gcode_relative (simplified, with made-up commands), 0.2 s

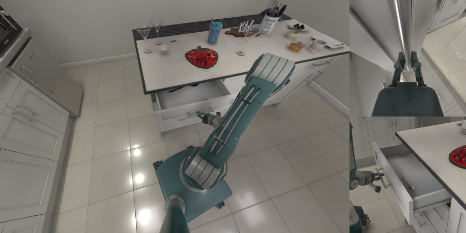R 332 -204 33, 86 30 -40, -44 7 -89, 11. Base. Camera 3 123 708, 48 -22 -85, -42 -91 0

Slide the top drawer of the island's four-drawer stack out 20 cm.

G91 G1 X0.3 Y0.6 Z-0.1 A0.0 B0.0 C0.0 S42.2
